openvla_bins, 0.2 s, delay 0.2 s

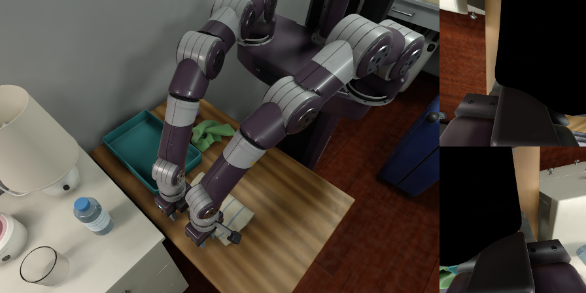R -129 200 802, -3 64 77, -68 55 -48, 26. L -41 262 754, -3 64 77, 68 -55 48, 26. Base. Camera 790, -2 -60 -80

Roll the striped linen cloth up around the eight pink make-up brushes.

128 122 121 127 127 129 72 128 122 122 128 127 129 71 128 128 128
